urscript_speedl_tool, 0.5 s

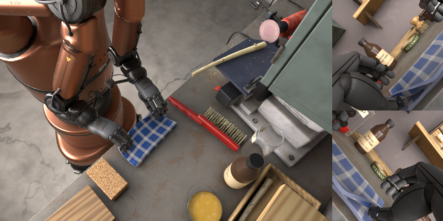R -81 710 270, 49 82 -30, 70 -57 -43, 31, tips 13 17 105, 18 61 105, 3 61 105, -11 61 102. L 7 710 373, 35 82 -46, -51 57 64, 31, tips 13 -17 104, 18 -62 105, 3 -60 105, -10 -61 102. Camera 1630, 5 88 47, 100 -6 0

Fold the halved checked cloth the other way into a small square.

speedl(in_tool([0.019, -0.009, -0.069, 0.11, 0.10, -0.30]), a=5) # right
rq_move(154) # right
set_thumb([0.000, 0.000, 0.000]) # right
set_index([0.000, 0.000, 0.000]) # right
set_middle([0.000, 0.000, 0.000]) # right
set_ring([0.000, 0.000, 0.000]) # right
speedl(in_tool([0.012, 0.044, -0.095, -0.31, 0.02, 0.06]), a=5) # left
rq_move(154) # left
set_thumb([0.000, 0.000, 0.000]) # left
set_index([0.000, 0.000, 0.000]) # left
set_middle([0.000, 0.000, 0.000]) # left
set_ring([0.000, 0.000, 0.000]) # left
